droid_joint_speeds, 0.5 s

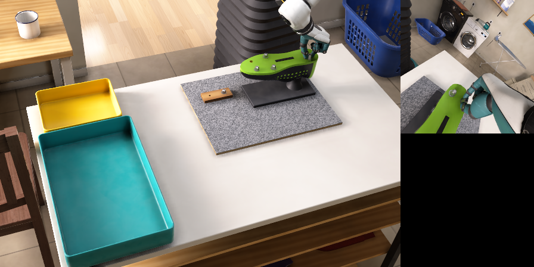R joints 58 11 48 45 -106 -83, 595 -234 1013, 0 0 -100, 6 100 0, 1, tips 15 34 124, 16 57 125, 6 44 73, -10 40 65, -21 39 58. Torso joints 442. Base. Camera 1707 -1240 2097, -62 34 -71, 45 89 4

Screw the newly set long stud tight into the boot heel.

[-0.61, 0.00, 1.08, -0.28, 0.42, 1.44, 1.00, 0.000, 0.005, -0.002, -0.001, -0.007, -0.002, 0.000, 0.001, -0.008, 0.000, 0.000, -0.008, 0.001, 0.000, -0.004, 0.000, 0.000, 0.000, 0.000]
